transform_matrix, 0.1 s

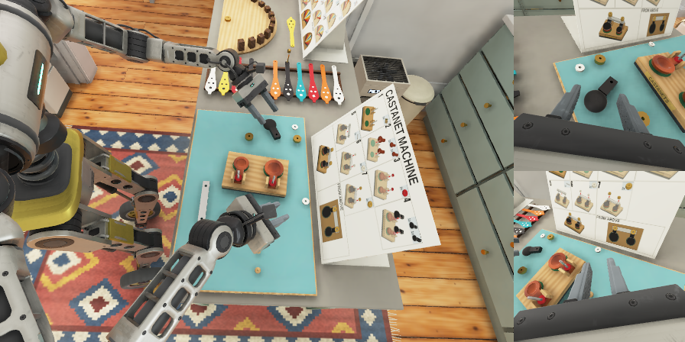R 515 -255 151, 77 28 -58, 34 -94 0, 26. L 597 106 59, 52 -63 -57, -77 -63 0, 61. Base. Camera 367 -435 745, 18 44 -88, 97 -24 8
right matrix: 0.541 0.338 0.770 0.515 0.195 -0.941 0.276 -0.255 0.818 0.001 -0.576 0.151; gripper: 0.026
left matrix: 0.363 -0.774 0.519 0.597 -0.444 -0.633 -0.634 0.106 0.819 0.000 -0.574 0.059; gripper: 0.061
base: 0.000 0.000 0.000

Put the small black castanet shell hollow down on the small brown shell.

right matrix: 0.541 0.338 0.770 0.515 0.195 -0.941 0.276 -0.255 0.818 0.000 -0.575 0.151
left matrix: 0.363 -0.774 0.519 0.597 -0.444 -0.633 -0.634 0.105 0.819 0.000 -0.574 0.057
